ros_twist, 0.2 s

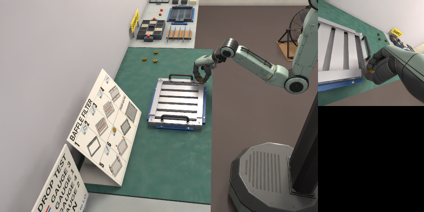R 518 -68 50, 2 -1 -100, 87 -49 2, 16, tips 19 39 148, 31 73 150, 8 76 150, -13 49 71. Base. Camera 375 1149 976, 23 -70 -67, -96 -26 -6

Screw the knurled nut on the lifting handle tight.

twist: {linear: {x: 0.001, y: 0.000, z: 0.000}, angular: {x: 0.00, y: -0.01, z: -0.39}}
gripper: {position: 0.001}
thumb: {thumb_x: 0.000, thumb_y: -0.012, thumb_z: 0.008}
index: {index_x: 0.000, index_y: 0.009, index_z: 0.003}
middle: {middle_x: 0.000, middle_y: 0.000, middle_z: 0.000}
ring: {ring_x: 0.000, ring_y: 0.004, ring_z: -0.010}
cmd_vel: {linear: {x: 0.000, y: 0.000}, angular: {z: 0.00}}
